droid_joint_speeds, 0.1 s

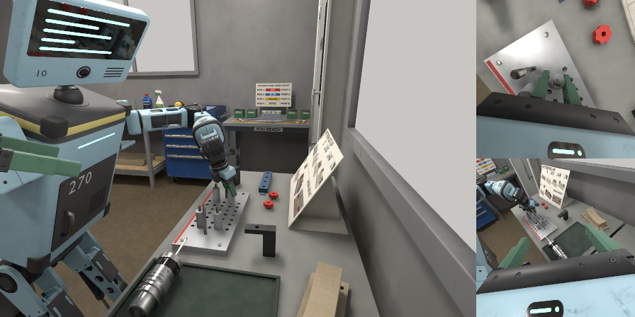R joints 35 63 47 128 -61 90 -6, 333 -352 390, 56 71 -43, 79 -62 1, 110. L joints 114 41 -103 111 -111 86 114, 503 222 67, 25 22 -94, 67 -75 0, 27. Torso joints 450. Base. Camera 641 -687 508, -11 94 -32, 99 11 -2

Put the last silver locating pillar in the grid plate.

[0.00, 0.00, 0.00, 0.00, 0.00, 0.00, 0.00, 0.00, -0.04, 0.00, -0.02, -0.01, -0.05, -0.03, 0.01, 0.99, 0.000, 0.000, 0.000, 0.00]
